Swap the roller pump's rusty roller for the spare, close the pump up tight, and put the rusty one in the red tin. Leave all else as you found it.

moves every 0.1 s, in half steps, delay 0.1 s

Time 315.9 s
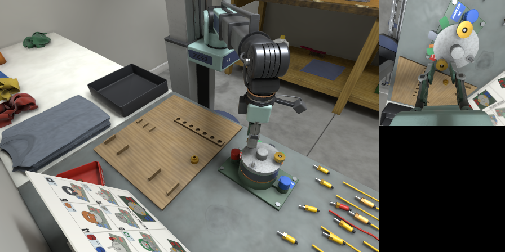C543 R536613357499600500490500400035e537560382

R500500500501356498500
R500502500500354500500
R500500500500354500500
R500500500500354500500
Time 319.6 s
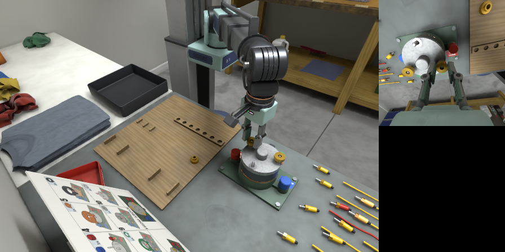C543 R537614357500600500447500585027e536562382

R500500500500646500500
R500500500500646500500
R500500500500644500500
R500500500500644500500
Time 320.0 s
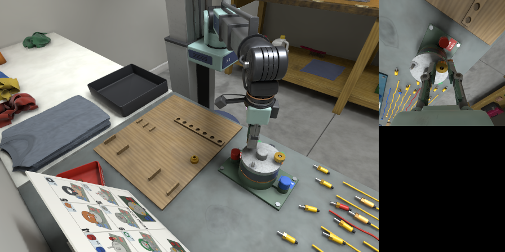C543 R537614357500600500528500596027e536562382

R498500499500644500500
R498500499500646500500
R498500499500646500500
R498500499500646500500
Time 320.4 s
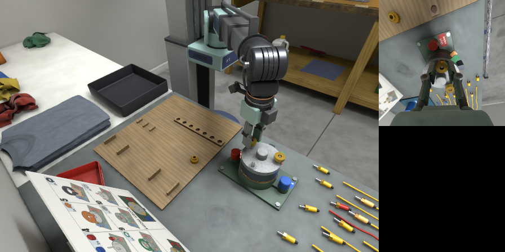C543 R537614357500600500590500544027e536562382

R498500499500644500500
R498500499500644500500
R498500499500644500500
R498500499500646500500
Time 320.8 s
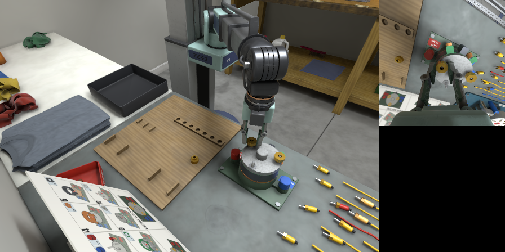C543 R537615357500600500593500463027e537562382

R498500499500646500500
R498500499500646500500
R498500499500644500500
R498500499500644500500
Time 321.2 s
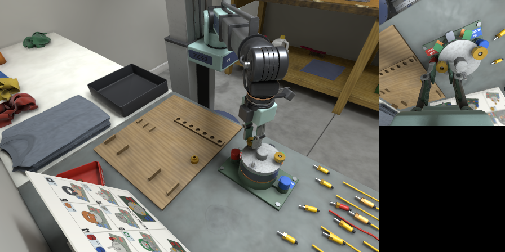C543 R537615357500600500535500406027e537562382

R498500499500644500500
R497500501500646500500
R497500501500646500500
R497500501500646500500
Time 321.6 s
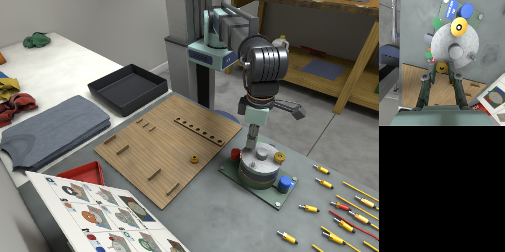C543 R537615357500600500454500411027e537562382

R497500501500638500510
R497500501500598500508
R497500501500554500500
hold
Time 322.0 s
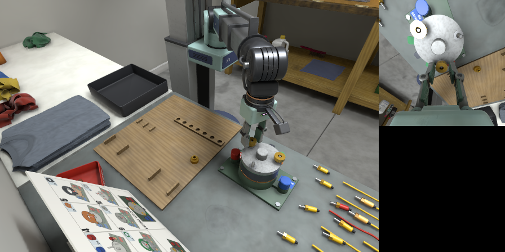C543 R536615357500600500405500468037e536562382

hold
R500498500
R502494501502492501500
R502492501502454501500
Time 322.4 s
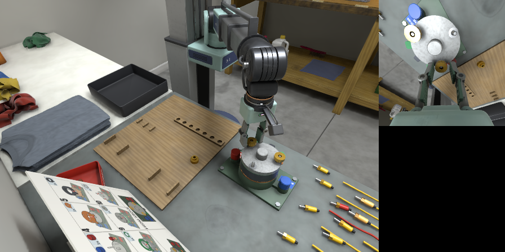C543 R536615357500600500403500477035e536562382

R501494498500408500500
R500494500500374500500
R500494500500360500500
R500494500500356500500
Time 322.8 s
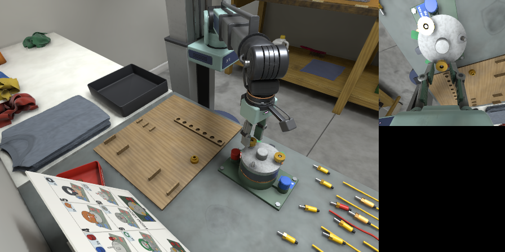C543 R536613357500600500426500432035e537561382

R500496500500356500500
R500498500500356500500
R500498500500356500500
R500500500500354500500
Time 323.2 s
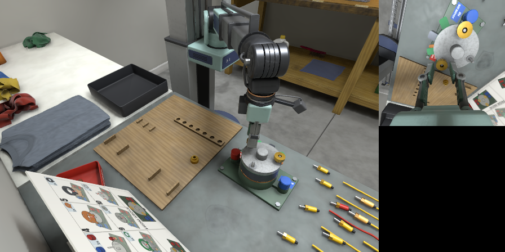C543 R536613357500600500490500401035e537560382

R500500500502354501500
R500500500502356501500
R500500500502356501500
R500500500501356498500
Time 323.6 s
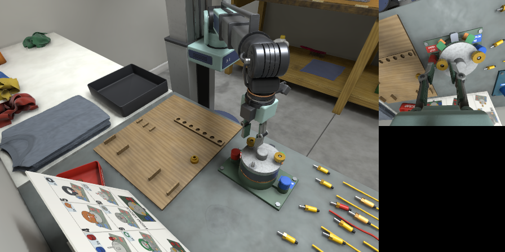C543 R537613357499600500574501433035e537560382

R500500500501354498500
R500500500501354498500
R500500500500356500500
R500500500500356500500
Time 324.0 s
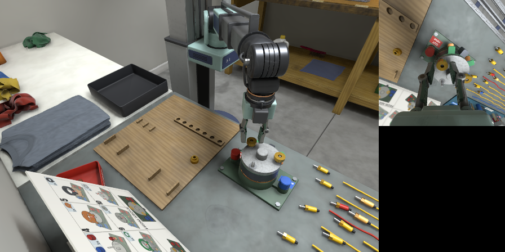C543 R536613357500600500600500500035e536560382

R500500500500356500500
R500500500500354500500
R500500500500356500500
R500500500500356500500
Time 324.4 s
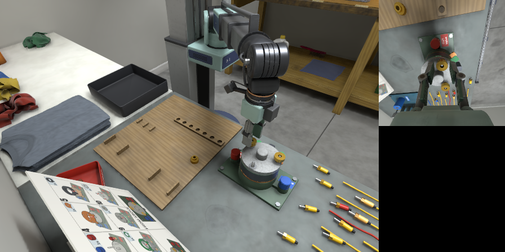C543 R536613357500600500567500574035e537560382

R500500500500356500500
R500500500500354500500
R500500500500354500500
R500500500500356500500
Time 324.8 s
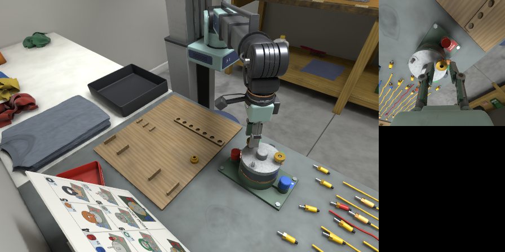C543 R536613357500600500490500600035e537560382

R500500500500356500500
R500502500500356500500
R500504500500362500500
R500510500500402500500
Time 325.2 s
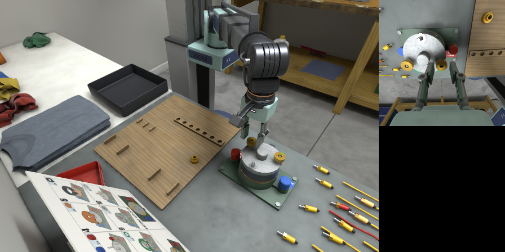C543 R536613357500600500420500560035e537560382

R500512500500446500500
R500512500
R500506500
hold
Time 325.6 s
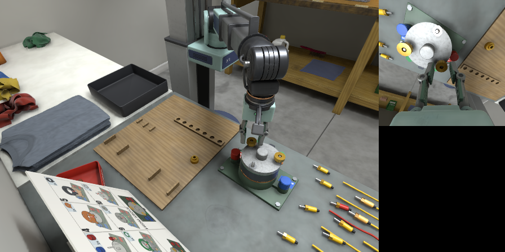C543 R536614357500600500402500520035e537562382

R500500500500500500483
hold
hold
hold
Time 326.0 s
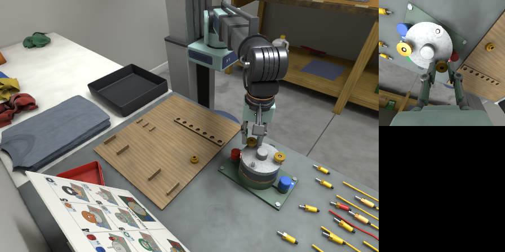C543 R537615357500600500402500520027e537562382

hold
hold
R498500499500546500500
R498500499500594500500
R498500499500630500500
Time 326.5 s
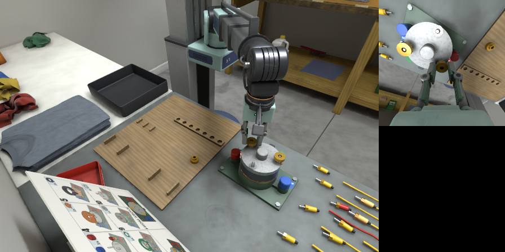C543 R537615357500600500403500524027e537562382

R498500499500642500500
R498500499500644500500
R498500499500646500500
R498500499500646500500
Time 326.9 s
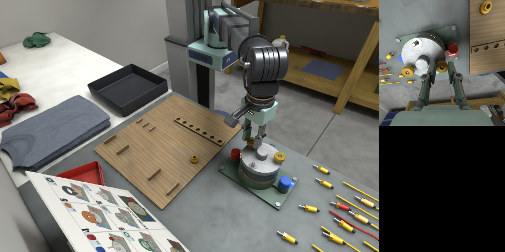C543 R537615357500600500447500585027e537562382

R498500499500646500500
R498500499500646500500
R498500499499646502500
R498500499499646502500
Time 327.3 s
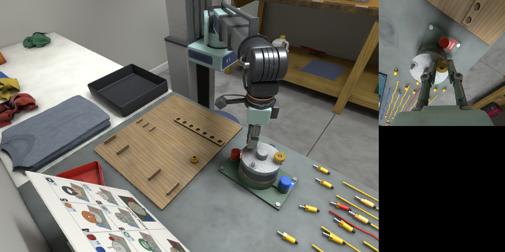C543 R537615357500600500527500596027e537562382

R498500499499646502500
R498500499500646500500
R498500499500646500500
R498500499499646502500
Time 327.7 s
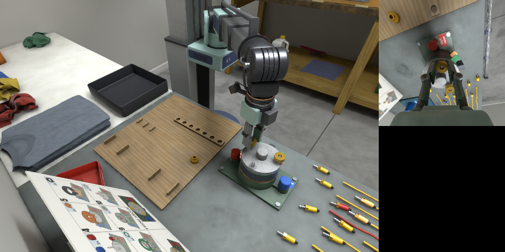C543 R537615357500600500590500544027e537562382

R498500499499646502500
R498500499499646502500
R498500499499646502500
R498500499499646502500
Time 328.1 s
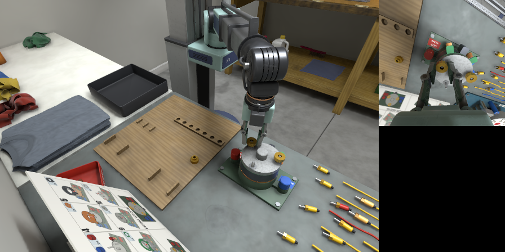C543 R537615357500600500593500463027e537562382

R498500499500646500500
R498500499500644500500
R498500499500644500500
R498500499500644500500
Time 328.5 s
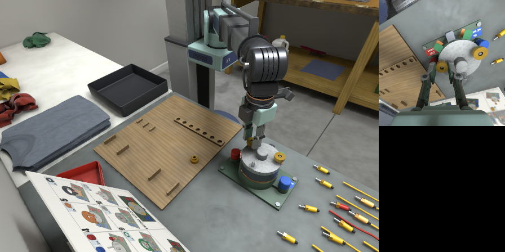C543 R537615357500600500535500406027e536562382

R498500499500646500500
R498500499500646500500
R498500499502646501500
R498500499502646501500
